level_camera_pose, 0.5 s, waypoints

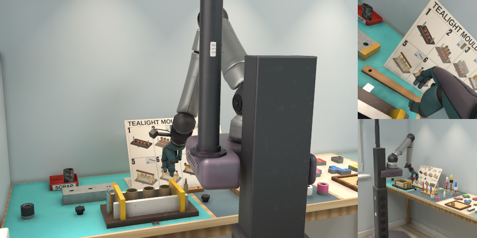R -31 460 1384, 0 100 0, -32 0 95, 37, tips 15 21 124, 24 73 125, 6 73 125, -10 40 66, -21 39 59. Base. Camera 565, 0 19 98, 100 -1 0
R492615596500600500468500595037t500500500i500500500m500500500r500500500l500500500 B500500500

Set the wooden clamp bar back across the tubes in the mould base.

R495630602500600500467500594037t500499500
